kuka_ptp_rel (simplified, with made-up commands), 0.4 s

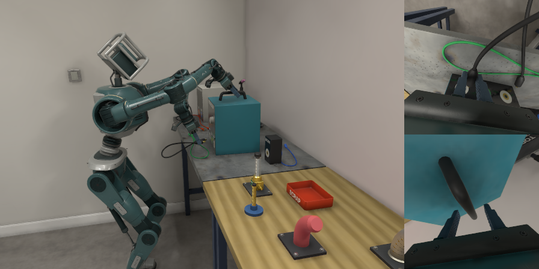R joints 107 3 -81 60 76 -69 58, 641 72 1190, 63 30 -71, -14 95 27, 56. L joints 110 5 -112 105 82 -74 111, 431 -22 948, 39 9 -92, -18 98 1, 20. Torso joints 380. Base. Camera 502 -1585 1487, -3 95 -30, 100 2 -3

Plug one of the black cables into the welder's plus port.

R: PTP_REL {A1 -0.10, A2 0.07, A3 -0.05, A4 0.14, A5 -0.07, A6 0.08, A7 0.09}
L: PTP_REL {A1 -2.50, A2 0.17, A3 -1.16, A4 -3.99, A5 -1.87, A6 2.07, A7 -4.21}
L: GRIP(0.0)
SET_torso({t1 1.0})
